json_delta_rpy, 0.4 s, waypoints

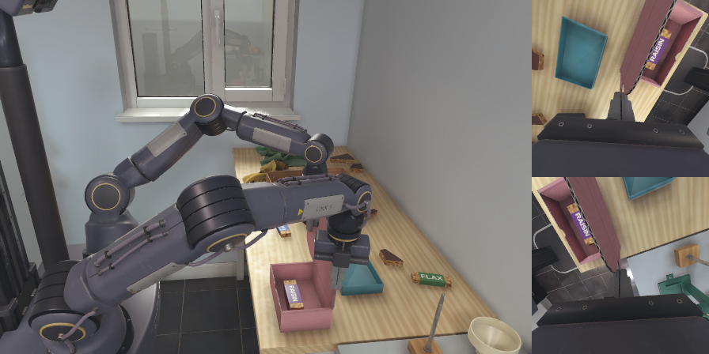R 579 -138 164, 0 2 -100, 95 -32 -1, 1. L 591 92 164, 0 -2 -100, -98 -22 1, 1. Base. Camera 287 -776 736, 18 89 -42, 98 -18 3

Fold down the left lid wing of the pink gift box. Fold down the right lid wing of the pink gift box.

{"right": {"position": {"x": -14.9, "y": 9.9, "z": -1.3}, "rotation": {"roll": -0.6, "pitch": 0.1, "yaw": -29.9}, "grip": 0.00}, "left": {"position": {"x": -15.5, "y": -8.4, "z": -1.5}, "rotation": {"roll": 0.2, "pitch": 0.2, "yaw": 29.6}, "grip": 0.00}, "base": {"forward": -0.2, "left": -0.1, "turn_left": 0.0}}
